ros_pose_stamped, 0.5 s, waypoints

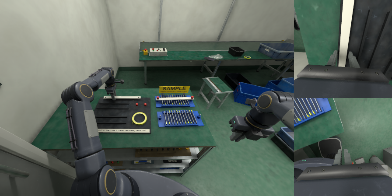R 352 -300 182, 0 0 -100, 0 -100 0, 8. L 603 427 31, 0 0 -100, -97 -24 0, 36. Base. Camera 52 20 635, 69 17 -70, 24 -97 0
right_pose: {position: {x: 0.3517, y: -0.2999, z: 0.1818}, orientation: {x: -1.000, y: -0.002, z: -0.001, w: 0.002}}
right_gripper: {position: 0.0077}
left_pose: {position: {x: 0.6032, y: 0.4272, z: 0.0311}, orientation: {x: -0.786, y: 0.618, z: -0.002, w: 0.000}}
left_gripper: {position: 0.0358}
base: {forward: 0.0000, left: 0.0000, turn_left: 0.000}

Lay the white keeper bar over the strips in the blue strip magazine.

right_gripper: {position: 0.0088}
left_pose: {position: {x: 0.6036, y: 0.4264, z: 0.0382}, orientation: {x: -0.786, y: 0.618, z: -0.002, w: 0.000}}
left_gripper: {position: 0.0000}
